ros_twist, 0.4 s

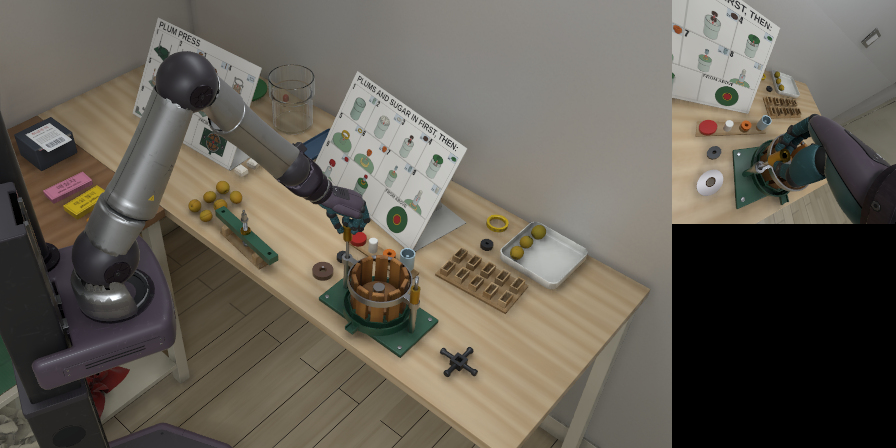R 574 72 206, 4 1 -100, 96 -28 4, 12, tips 14 34 124, 23 60 125, 6 61 125, -10 43 56, -22 42 51. Base. Camera 7 -1048 1391, 32 66 -68, 90 -43 1

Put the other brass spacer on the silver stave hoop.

twist: {linear: {x: 0.000, y: 0.000, z: -0.104}, angular: {x: 0.00, y: 0.00, z: 0.00}}
gripper: {position: 0.000}
thumb: {thumb_x: 0.000, thumb_y: 0.000, thumb_z: 0.000}
index: {index_x: 0.000, index_y: 0.000, index_z: 0.000}
middle: {middle_x: 0.000, middle_y: -0.002, middle_z: -0.003}
ring: {ring_x: 0.000, ring_y: 0.000, ring_z: 0.000}
little: {little_x: 0.000, little_y: 0.000, little_z: 0.000}
cmd_vel: {linear: {x: 0.000, y: 0.000}, angular: {z: 0.000}}
